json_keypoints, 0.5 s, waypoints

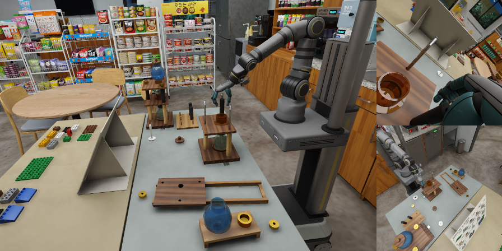R 413 11 219, 0 0 -100, 98 -21 0, 37, tips 13 14 105, 18 64 105, 3 64 105. Base. Camera 650 969 615, -6 -89 -46, -99 10 -5
{"arm": {"points": [412.8, 10.4, 339.0, 385.2, 16.9, 219.0, 441.0, 4.8, 219.1], "thumb": [12.9, 14.5, 104.5], "index": [18.0, 64.1, 105.3], "middle": [3.2, 64.2, 104.8]}, "base": [0.0, 0.0, 0.000]}

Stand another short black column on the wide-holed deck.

{"arm": {"points": [411.7, 10.7, 420.0, 384.1, 17.2, 299.9, 440.0, 5.1, 300.0], "thumb": [13.1, 14.1, 104.5], "index": [18.0, 64.2, 105.3], "middle": [3.2, 65.0, 104.8]}}
